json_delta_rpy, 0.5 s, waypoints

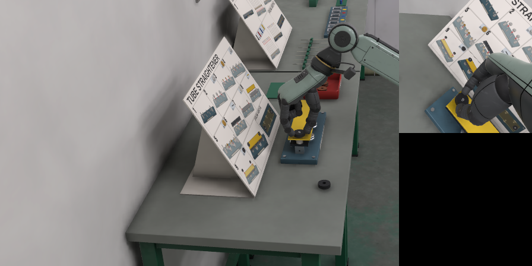R 513 97 935, 1 1 -100, 87 49 1, 11, tips 18 35 148, 21 76 149, 8 54 76, -13 51 67. Base. Camera 36 1573 1749, 41 -79 -46, -91 -41 -11

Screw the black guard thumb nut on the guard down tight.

{"arm": {"position": {"x": 0.1, "y": -1.0, "z": 0.0}, "rotation": {"roll": -0.4, "pitch": -0.4, "yaw": -16.1}, "grip": 0.00, "thumb": {"thumb_x": 5.7, "thumb_y": 17.0, "thumb_z": -4.0}, "index": {"index_x": 2.1, "index_y": -14.1, "index_z": -4.0}, "middle": {"middle_x": 0.0, "middle_y": 0.2, "middle_z": 0.1}, "ring": {"ring_x": 0.0, "ring_y": 0.0, "ring_z": -0.1}}}
